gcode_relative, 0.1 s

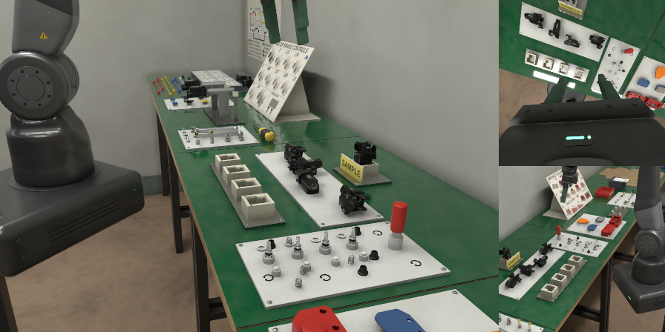R 330 -362 350, 19 -9 -98, -31 -95 3, 62. Base. Camera -393 -739 406, 79 50 -35, 54 -84 0

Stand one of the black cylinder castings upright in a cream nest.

G91 G1 X21.2 Y8.8 Z0.1 A0.0 B-2.2 C-2.9 S62.1
